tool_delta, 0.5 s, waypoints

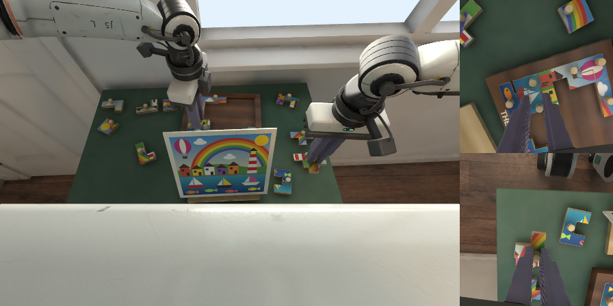R 206 449 227, 0 100 0, -100 0 6, 10. L -88 459 345, -1 100 0, 19 0 98, 18. Base. Head 0 62. Camera 523, 0 88 47, 100 0 0

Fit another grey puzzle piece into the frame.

R415543496500500600490 L574493501501504497509 B500500500 E499500
